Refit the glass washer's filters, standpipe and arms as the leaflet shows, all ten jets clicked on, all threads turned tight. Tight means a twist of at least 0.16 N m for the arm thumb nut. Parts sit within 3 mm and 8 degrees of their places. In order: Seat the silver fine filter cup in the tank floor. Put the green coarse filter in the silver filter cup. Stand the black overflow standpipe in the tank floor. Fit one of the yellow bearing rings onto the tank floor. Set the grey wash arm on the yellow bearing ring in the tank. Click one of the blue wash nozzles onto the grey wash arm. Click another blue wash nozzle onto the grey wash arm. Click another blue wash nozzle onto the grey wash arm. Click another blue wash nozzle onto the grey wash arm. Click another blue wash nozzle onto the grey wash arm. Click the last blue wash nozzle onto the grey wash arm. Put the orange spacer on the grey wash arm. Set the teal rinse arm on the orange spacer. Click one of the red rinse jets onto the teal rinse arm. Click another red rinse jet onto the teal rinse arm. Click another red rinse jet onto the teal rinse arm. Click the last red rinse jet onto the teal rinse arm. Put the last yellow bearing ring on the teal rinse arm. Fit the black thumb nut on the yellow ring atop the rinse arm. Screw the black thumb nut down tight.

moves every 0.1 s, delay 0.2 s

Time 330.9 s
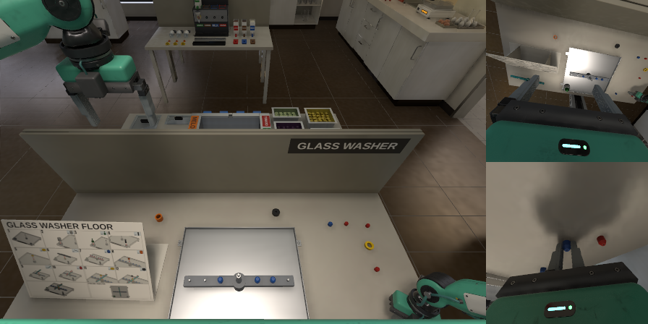C548 R617714269483594470587500450016e659585246 L438574343500600499600500501110e361540296 E500548

R466478513
R459477515
R455477516
R454478517
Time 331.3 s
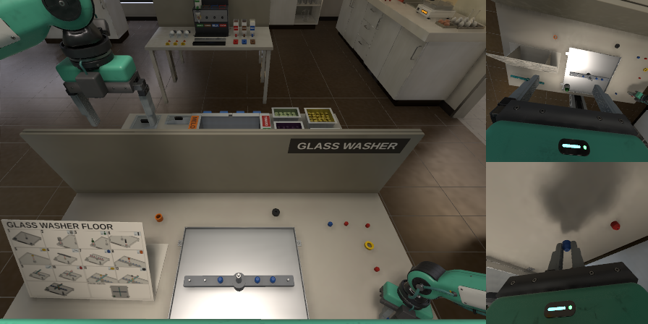C548 R606706274483594470587500450016e659583247 L438574343500600499600500501110e361540296 E500548

R454479517
R454480517e490518521
R454482517e488519524
R454484517
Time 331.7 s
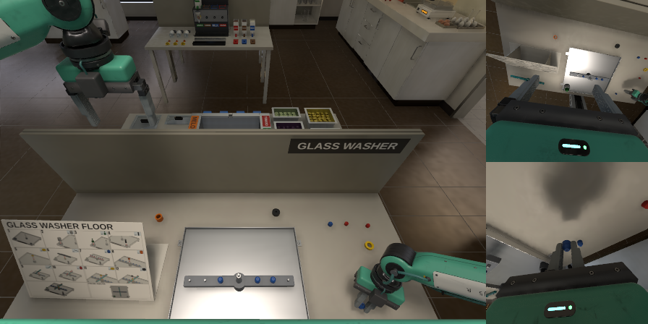C548 R586696281483594470587500450016e657589252 L438574343500600499600500501110e361540296 E500548

R453486517
R452487518
R452491519
R452495519
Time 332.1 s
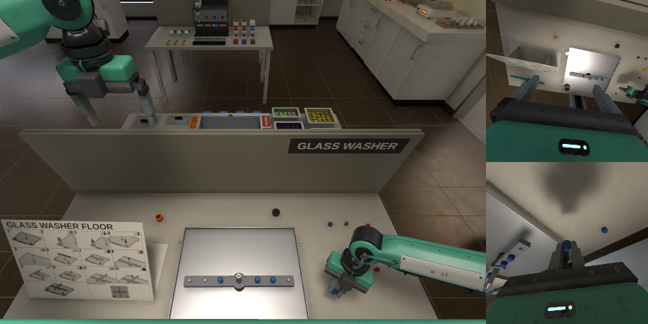C548 R566690289483594470587500450016e650598263 L438574343500600499600500501110e361540296 E500548

R453502517
R457509516
R469514511
R483514506
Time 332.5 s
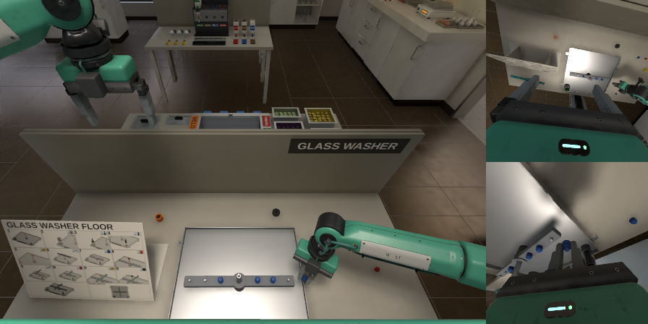C548 R545689298483594469587500450016e638611276 L438574343500600499600500501110e361540296 E500548

R494509501
hold
hold
hold
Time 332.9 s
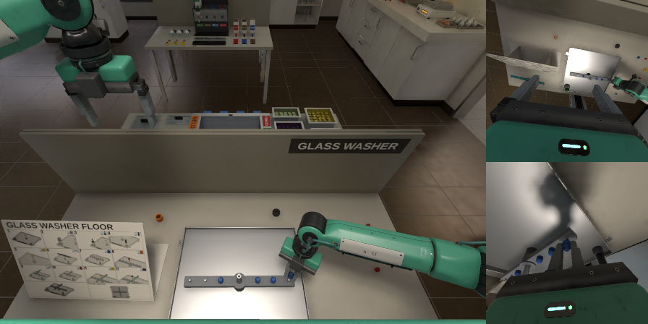C548 R538694300483594470587500450016e629617280 L438574343500600499600500501110e361540296 E500548

hold
hold
hold
R501499500
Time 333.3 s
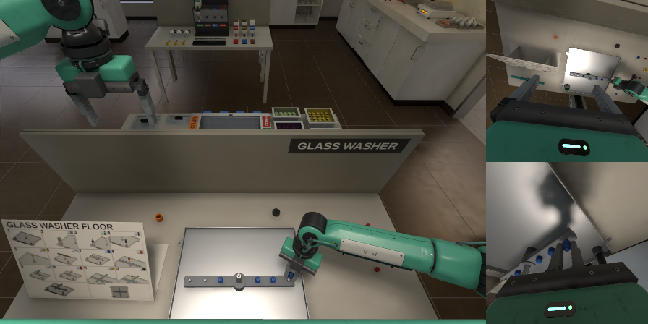C548 R538694300483594470587500450016e630617280 L438574343500600499600500501110e361540296 E500548

hold
hold
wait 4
R498502494
R495504489
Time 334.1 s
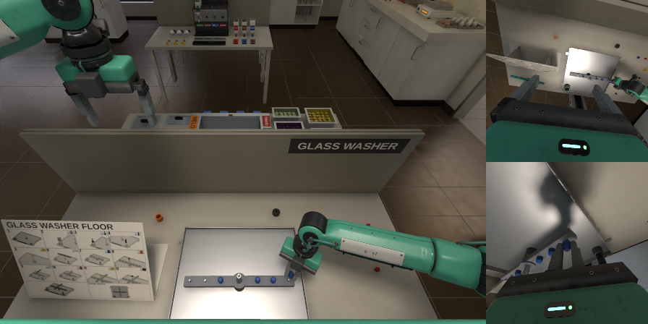C548 R538694301483594470587500450016e630617280 L438574343500600499600500501110e361540296 E500548

R496507491
R499510497
R500510499500500501500
R501510499500500503500
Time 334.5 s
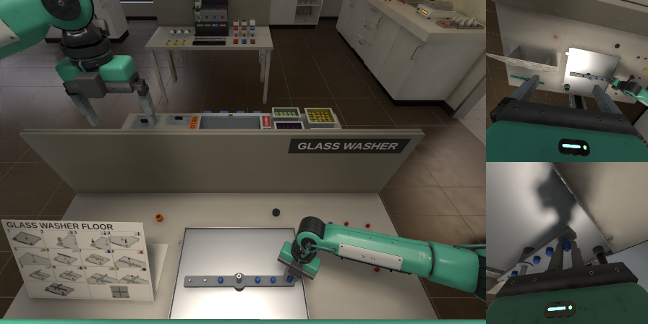C548 R537698298483594470587500450016e629619280 L438574343500600499600500501110e361540296 E500548

R501512499500500505500
R500514498500500505500
R500518497500500505500
R500521497500500504500
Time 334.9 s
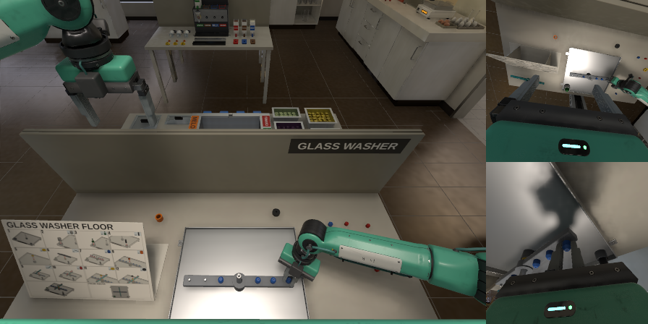C548 R537701298477592469587505450016e629620278 L438574343500600499600500501110e361540296 E500548

R501519497
R501515497
R501506497501500497500
R501497498501500494500
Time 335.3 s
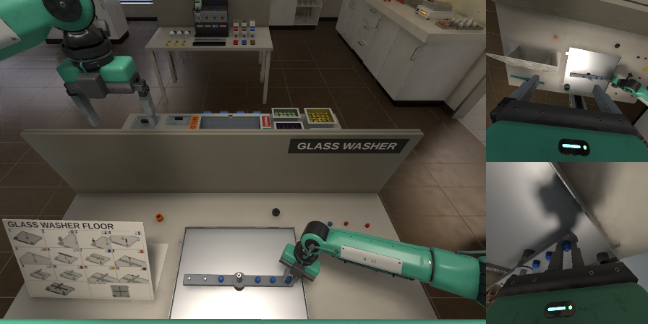C548 R537703299473591469586509450016e630620278 L438575343500600499600500501110e361540297 E500548

R500492498500500493500
R500490498500500492500
R500489498501500492500
R500489498501500493500
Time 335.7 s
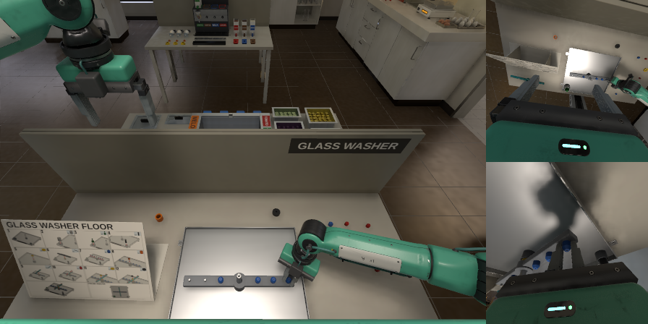C548 R537700298480593469587502450016e629620278 L438574343500600499600500500110e361540296 E500548

R500493499
hold
hold
hold
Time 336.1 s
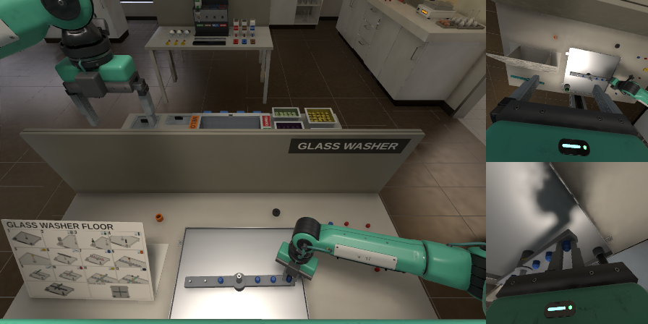C548 R537697298488595470587496450016e627620281 L438574343500600499600500500110e362540296 E500548

R501504499500500503500
R501507498500500505520
R501505498
R501502499500500501500
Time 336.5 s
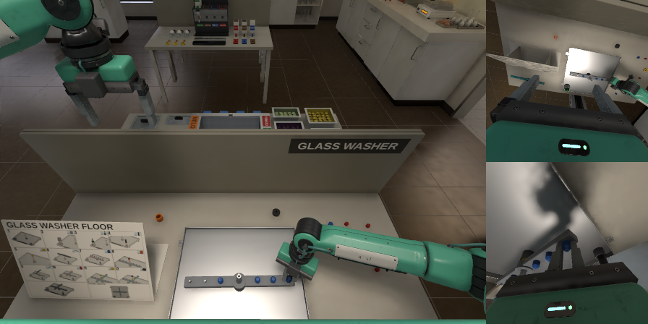C548 R537698298485594470587498450017e627620280 L438574343500600499600500501110e361540296 E500548

hold
hold
hold
hold
hold
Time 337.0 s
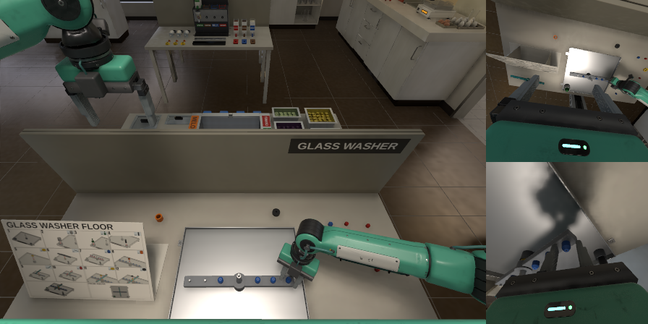C548 R537700298483594470587500450036e628620279 L438574343500600499600500501110e361540296 E500548

hold
R499500498
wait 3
R500490499
R502481498500500500504
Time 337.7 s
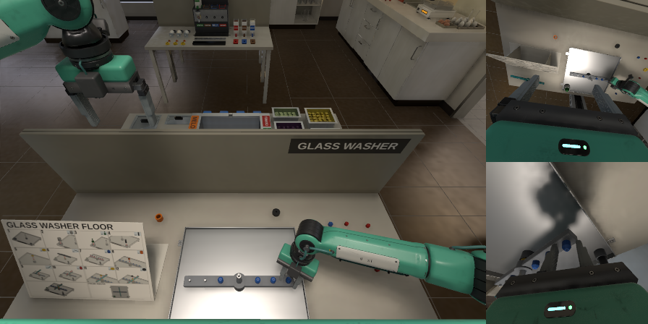C548 R537700297483594470587500450036e628620279 L438574343500600499600500501110e361540296 E500548

R511478493499498501500
R521479486498497501500
R531484479497496501500
R538490474497495502500
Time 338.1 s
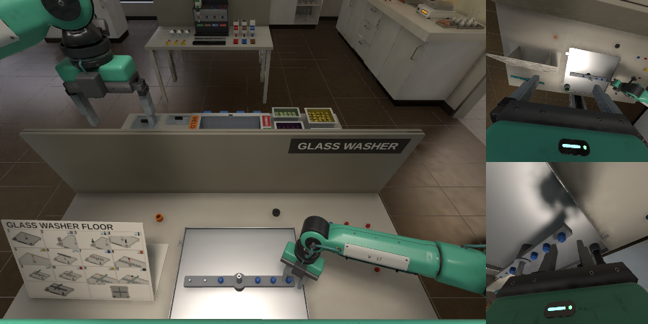C548 R540692295483593469588500452040e631617279 L438574343500600499600500501110e361540296 E500548

R541497472497494502500
R542502472496494502500
R542506473496494501500
R541509473496494501500
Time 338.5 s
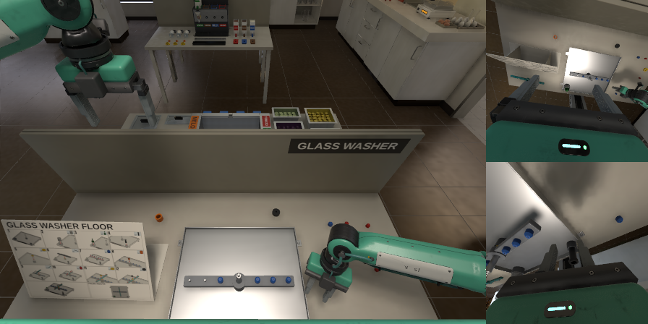C548 R556689285483591463591500459040e643607270 L438574343500600499600500501110e361540296 E500548

R540512473496494501500
R540515474496494501500
R538518475497495501500
R534519477497495501500
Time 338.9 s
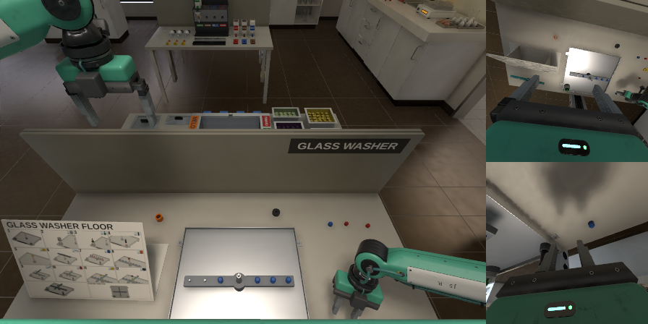C548 R575693274485589456595500467040e652597260 L438574343500600499600500501110e361540296 E500548

R525517483497496500500
R514514490498497500500
R506508495
hold
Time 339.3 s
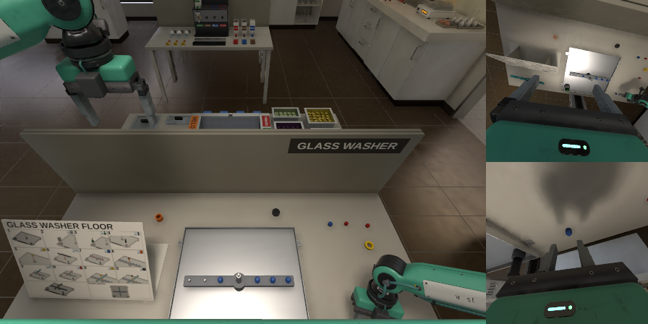C548 R588702265487586451597500474040e654594254 L438574343500600499600500501110e361540296 E500548

hold
hold
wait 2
R499499500
hold
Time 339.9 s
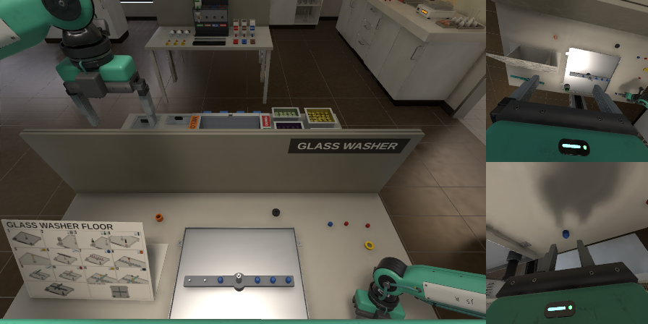C548 R589703265487586451597500475040e655594254 L438574343500600499600500500110e361540296 E500548

hold
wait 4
R499507495
R497516490
R496521487
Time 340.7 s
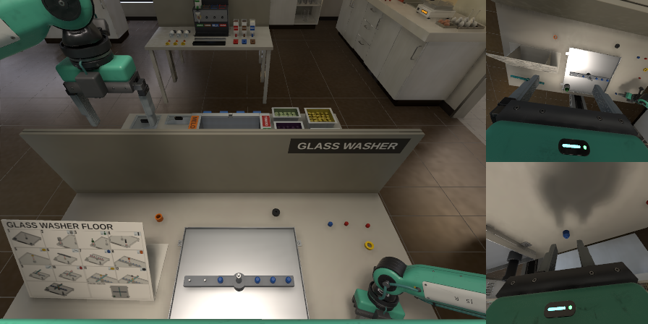C548 R588703265487586451597500474040e654594254 L438574343500600499600500501110e361540296 E500548

R496521486
R496519488
R497515490
R499508494
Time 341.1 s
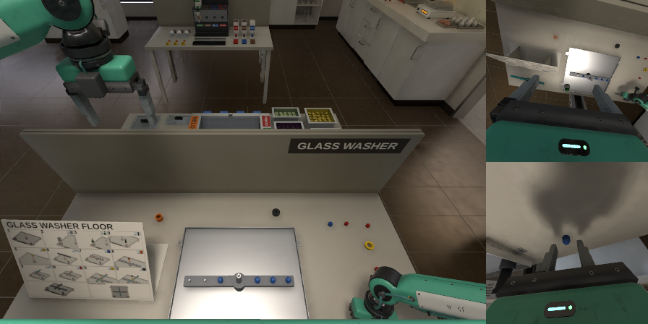C548 R587711260487586451597500474040e652599254 L438574343500600499600500501110e361540296 E500548

hold
hold
R499499500501500500460
hold
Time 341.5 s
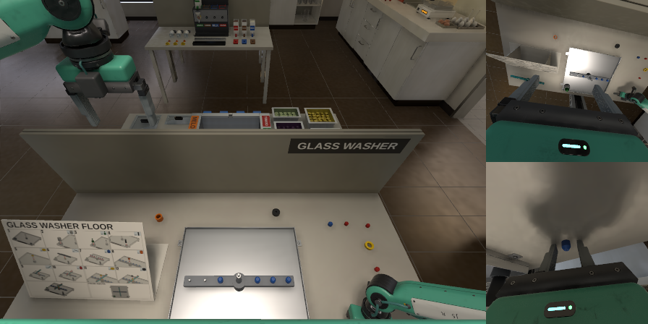C548 R587716257487586451597500474040e651602254 L438574343500600499600500501110e361540296 E500548

R500500499500500500500
hold
hold
hold
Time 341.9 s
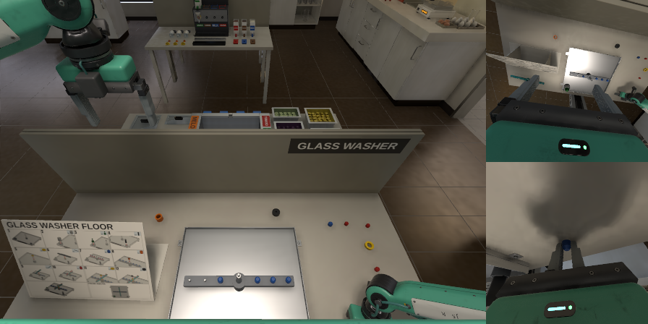C548 R587715258487586451597500474016e651602254 L438574343500600499600500501110e361540296 E500548

R500494499
R499487499
R495482500
R489479502500501500500
R478476505500502500500
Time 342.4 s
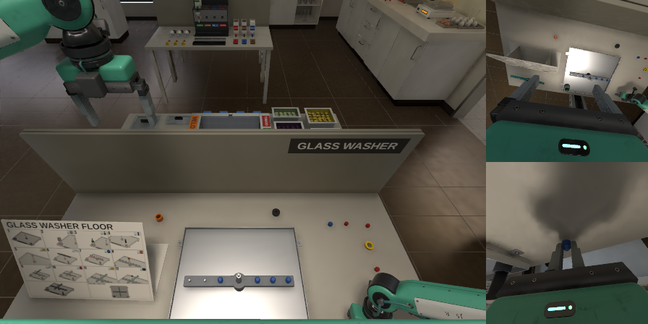C548 R586712258487586451597500474016e652600253 L438574343500600499600500501110e361540296 E500548

R468475508500503500500e496503512
R459476510500503500500
R455478512499503500500
R453480512500503500500
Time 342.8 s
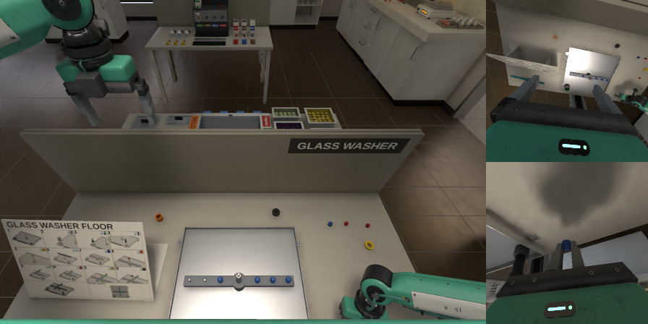C548 R575702261486587452596500471016e652599256 L438574343500600499600500501110e361540296 E500548

R452482512500503500500
R451483512
R451485512500502501500
R451487512500503501500
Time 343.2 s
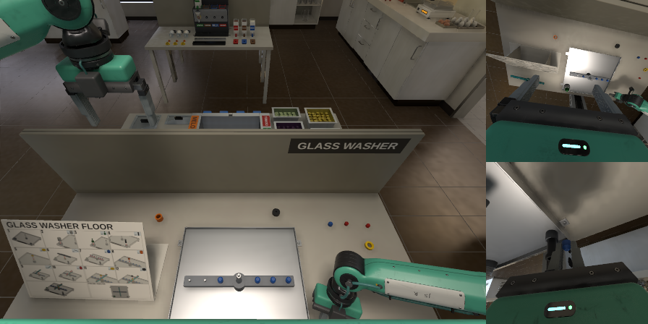C548 R554693267484586452594499467016e645607263 L438574343500600499600500501110e361540296 E500548

R451487513500504500500
R450489513500503500500
R450490514500503500500
R451492515501503500500
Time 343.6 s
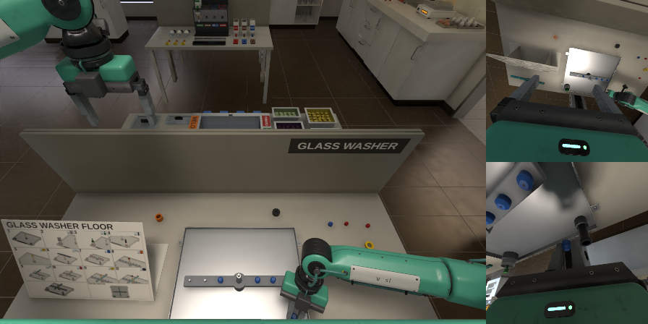C548 R533687272482586453593499463016e632619274 L438574343500600499600500501110e361540296 E500548

R451493515501503501500
R451495516500503501500
R452497518500503500500
R453499520500503500500
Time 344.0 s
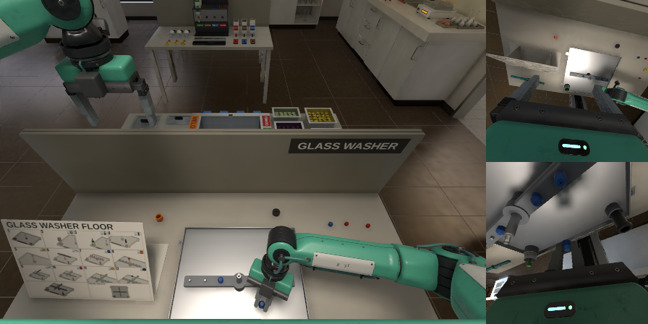C548 R510684279479586454591500459016e615628284 L438574343500600499600500501110e361540296 E500548

R453501522501503500500
R455505524501503500500
R457508526501503501500
R462511524501503501500
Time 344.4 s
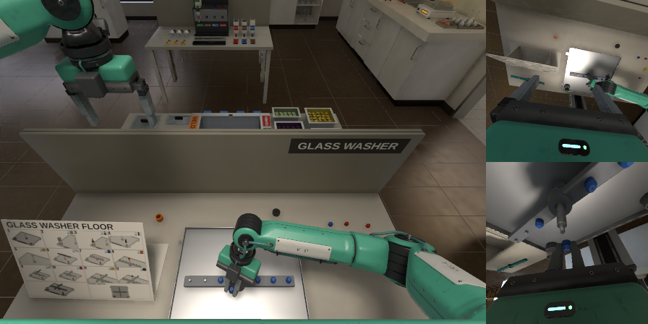C548 R489685289478586455589499455016e595633293 L438574343500600499600500501110e362540296 E500548

R469514521501503500500
R480516516
R490515509500502501500
R497509503
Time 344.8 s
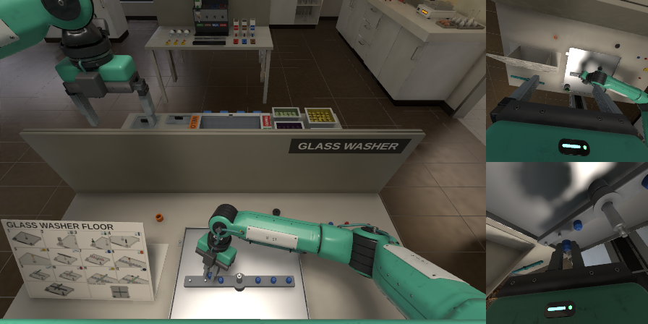C548 R473690299477586456588499452016e577634298 L438574343500600499600500501110e362540296 E500548

hold
R501499499501500500500
hold
hold
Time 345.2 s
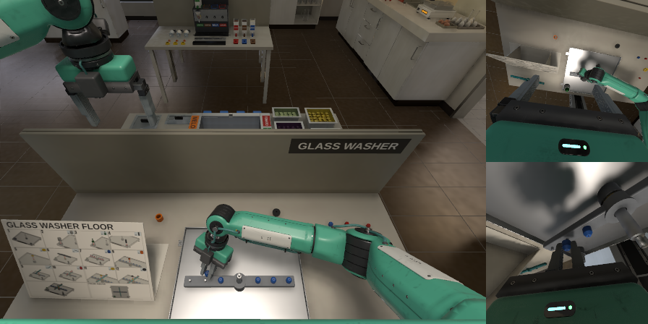C548 R471694301475586456587500450016e574634298 L438574343500600499600500500110e362540296 E500548

hold
hold
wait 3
R503499499
hold
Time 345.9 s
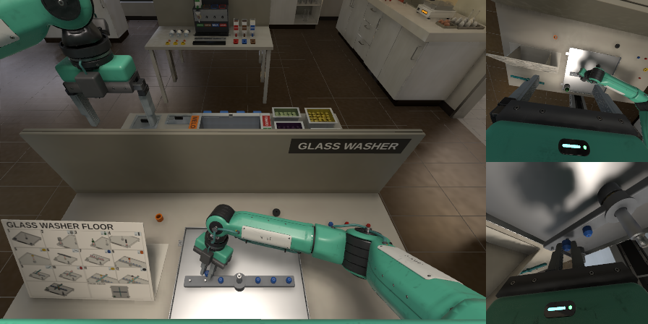C548 R471694301475586456587500450016e574634298 L438574343500600499600500501110e362540296 E500548

hold
hold
hold
hold
hold
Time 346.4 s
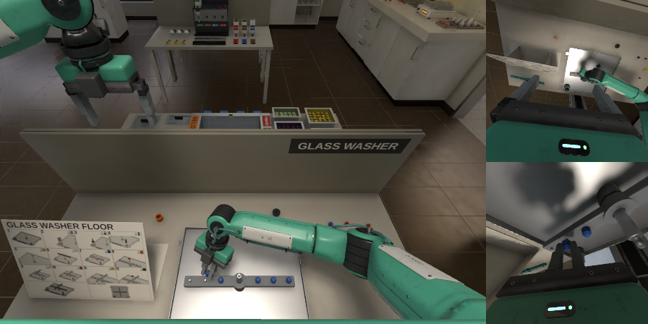C548 R472694301475586456587500450016e574634298 L438574343500600499600500501110e362540296 E500548

R496501491
R492503485
R494506489
R499509496
R501510499500500499500
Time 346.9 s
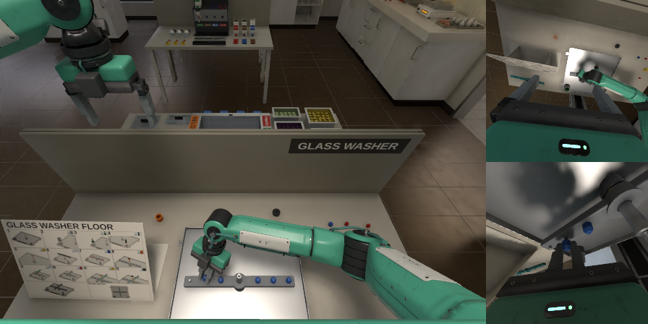C548 R469695297475586456587500451016e573635297 L438574343500600499600500501110e362540296 E500548

R502508499500500497500
R501508499500500496500
R501512498500500495500
R500516497501500495500e489504496
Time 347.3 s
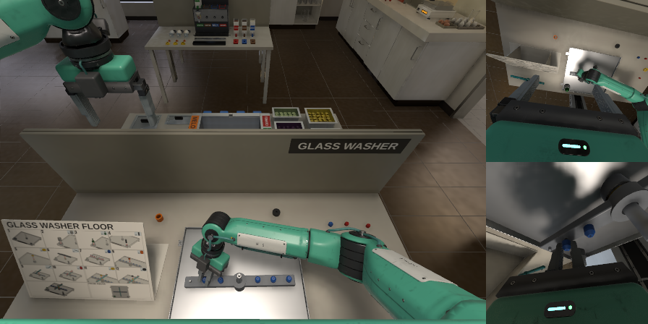C548 R469698297478587456587497450016e571636297 L438574343500600499600500501110e362540296 E500548

R500520497501500496500
R499518497
R500515497
R500507498501501502500
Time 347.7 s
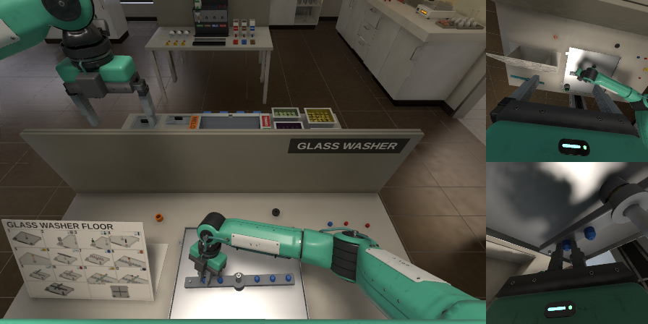C548 R469701298483588455587492451016e566636298 L438574343500600499600500501110e361540296 E500548

R501499499501501504500
R501496499501500506500
R502494498501500507500
R502492498501500507500
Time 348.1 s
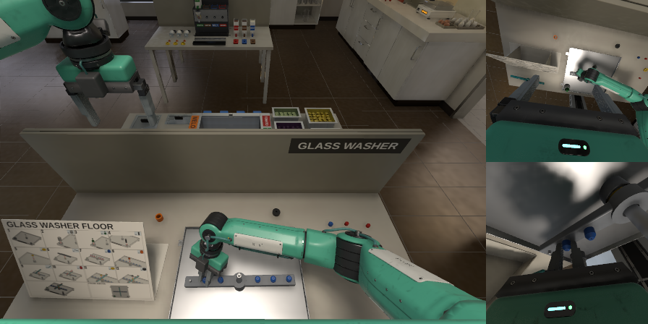C548 R470700297480587456587495450016e569636297 L438574343500600499600500501110e362540296 E500548

R502492498500500507500
R501494499
R501498499500500501500
hold
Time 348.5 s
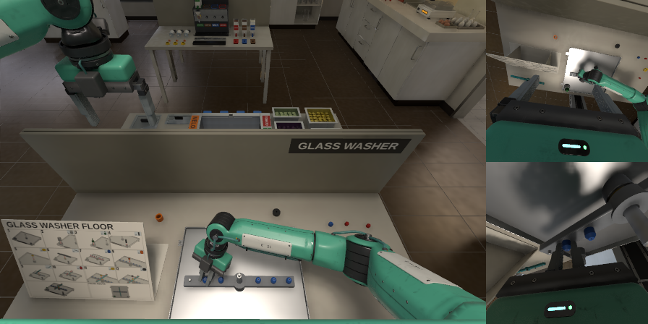C548 R470697297471585456587504450016e574637295 L438574343500600499600500500110e362540296 E500548

hold
R501499499
hold
R500502499500500498500
R500505500500500495519
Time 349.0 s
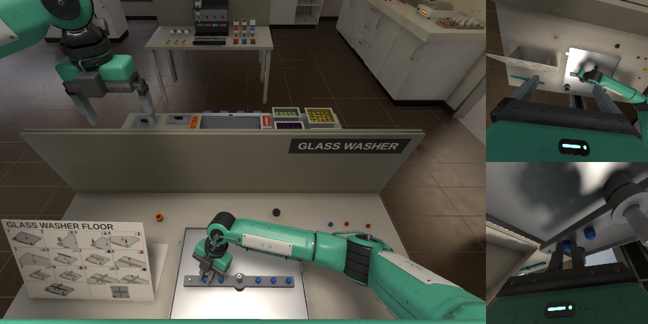C548 R470697297471585456587504450016e574637295 L438574343500600499600500501110e362540296 E500548

R500504500
hold
hold
hold
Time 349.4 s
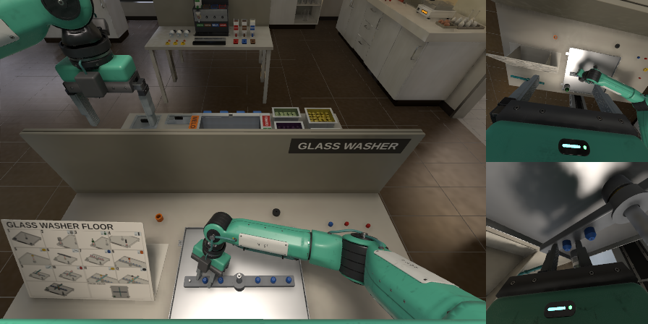C548 R469699297475586456587500451035e572636296 L438574343500600499600500500110e362540296 E500548

hold
R501499499
hold
hold
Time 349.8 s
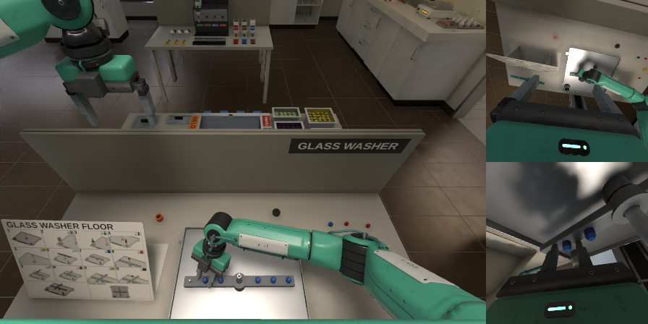C548 R469699297475586456587500451035e572636296 L438574343500600499600500500110e362540296 E500548

R501490499
R503481500500500500505
R511479507501501499500
R520481515501502499500
R530484522501502500500
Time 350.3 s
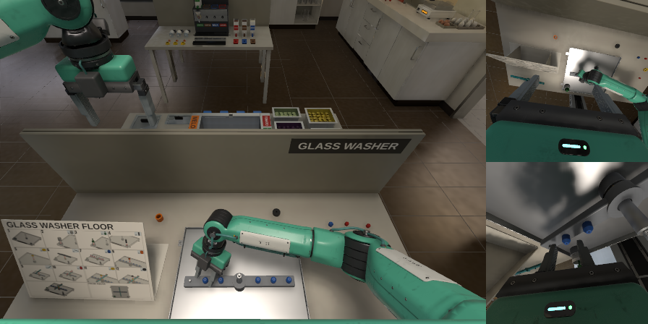C548 R471692299475587457586500450040e575635298 L438574343500600499600500501110e362540296 E500548

R539487527501502499500e530490504
R543490529501503499500
R544492529501503499500
R546494527502503499500
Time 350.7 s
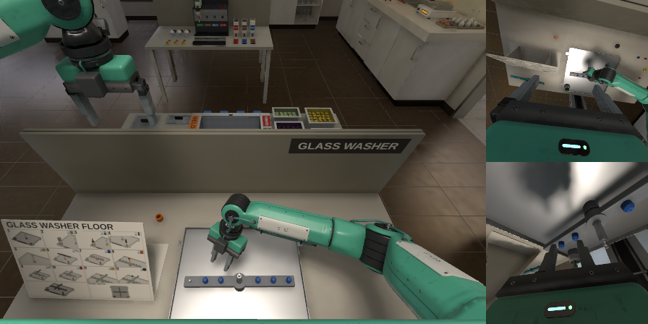C548 R484687309475588459585500447040e584631299 L438574343500600499600500500110e362540296 E500548

R547496525502503499500
R548499524502503499500
R549500523501503499500
R550501521501502499500
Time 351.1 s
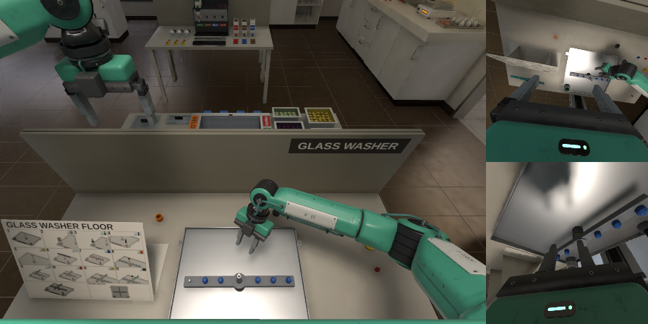C548 R504685321474589463582500443040e599625299 L438574343500600499600500501110e361540295 E500548

R550502520502502498500
R550504519502503498500
R550506518501503499500
R550507518501503499500
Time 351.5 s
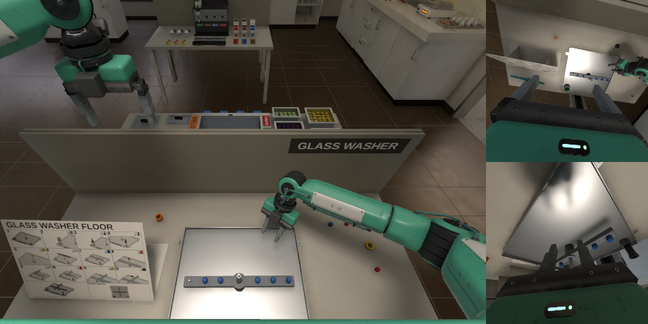C548 R526686331475590466580500440040e612619296 L438574343500600499600500501110e361540295 E500548

R550508518502503499500
R549508518502503499500
R549509518502502498500
R549510519502502498500
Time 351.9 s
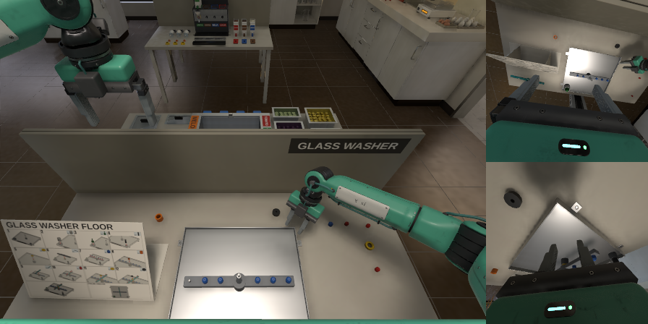C548 R548690340474591469577500436040e623614292 L438574343500600499600500501110e361540295 E500548

R548511519501503498500
R548512518501503498500
R548512518502503499500
R547513518502502499500
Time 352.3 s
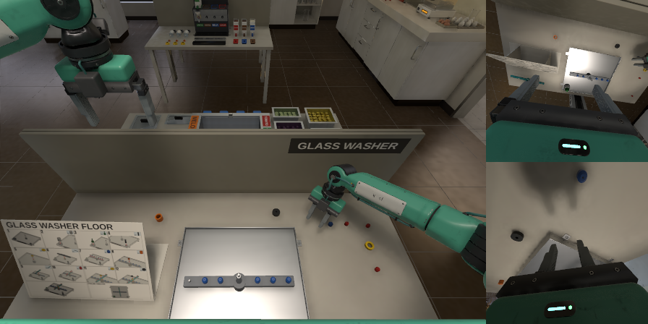C548 R569695348475592471574499433040e628611289 L438574343500600499600500501110e361540296 E500548

R544514517502502498500
R533513513502502498500
R522510508
R510505504
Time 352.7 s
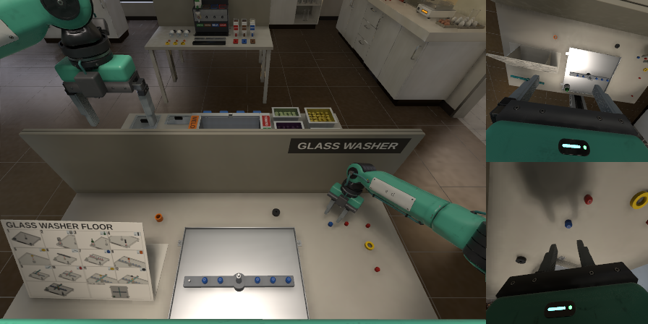C548 R589701357476593474572500430040e628610290 L438574343500600499600500501110e361540295 E500548

hold
R500499499
hold
hold
